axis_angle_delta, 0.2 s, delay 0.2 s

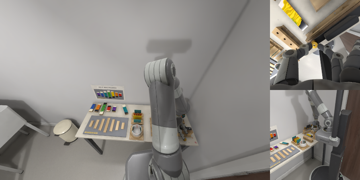R 359 -221 144, 0 0 -100, -79 -61 0, 16, tips 0 -21 176, 30 125 157, 0 18 178, -30 124 157. Base. Camera 22 144 923, 73 -10 -67, -13 -99 0

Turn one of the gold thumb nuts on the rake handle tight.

position: -0.1 0.3 -0.4; rotation: 0.00 0.01 -1.00 53.9; gripper: 1.6; thumb: 0.0 0.0 0.0; index: 0.0 0.0 0.0; middle: 0.0 0.0 0.0; ring: 0.0 0.0 0.0
base: 0.0 0.0 0.0
